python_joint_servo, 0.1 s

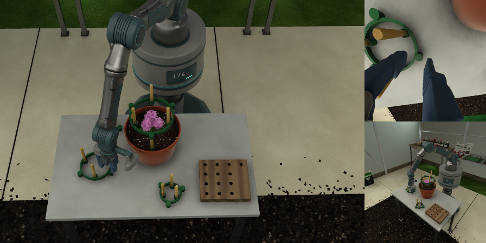R joints 46 60 88 0 32 5, 447 -436 61, -1 0 -100, 77 64 0, 38. Torso joints 133. Base. Camera 1368 -579 1657, -52 25 -82, 41 91 2
arm.servo_j([0.807, 1.051, 1.541, -0.005, 0.553, 0.080])
arm.gripper.move(0.038)
torso.move(0.133)
base.move(0.000, 0.000, 0.000)

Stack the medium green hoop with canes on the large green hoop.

arm.servo_j([0.807, 1.080, 1.535, 0.001, 0.520, 0.074])
